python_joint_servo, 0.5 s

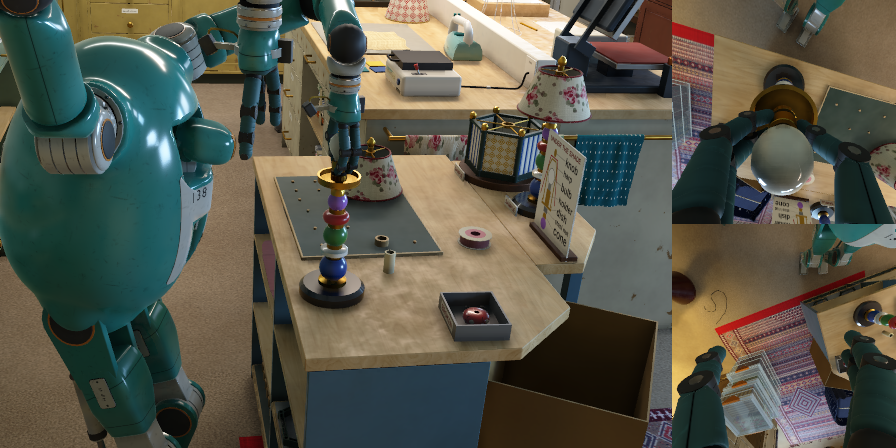R joints 12 147 14 103 -31 91 113, 308 -315 1248, 0 0 -100, 0 100 0, 126, tips 0 -75 146, 12 74 147, -12 74 147. L joints 108 59 -83 115 -72 83 -164, 384 115 1047, 0 0 -100, -50 87 0, 21, tips 0 20 146, 12 -18 146, -12 -18 146. Torso joints 485. Base. Camera 542 -1457 1651, -9 90 -42, 99 13 6
right.servo_j([0.216, 2.557, 0.245, 1.803, -0.546, 1.580, 1.964])
right.gripper.move(0.126)
right.move_thumb(0.000, -0.075, 0.146)
right.move_index(0.012, 0.074, 0.147)
right.move_middle(-0.012, 0.074, 0.147)
left.servo_j([1.885, 1.038, -1.442, 2.002, -1.264, 1.450, -2.856])
left.gripper.move(0.021)
left.move_thumb(0.000, 0.020, 0.146)
left.move_index(0.012, -0.018, 0.146)
left.move_middle(-0.012, -0.018, 0.146)
torso.move(0.485)
base.move(0.000, 0.000, 0.000)

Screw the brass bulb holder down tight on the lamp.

left.servo_j([1.894, 1.038, -1.451, 2.003, -1.262, 1.444, -2.706])
left.gripper.move(0.027)
left.move_thumb(0.000, 0.024, 0.146)
left.move_index(0.012, -0.021, 0.147)
left.move_middle(-0.012, -0.021, 0.147)
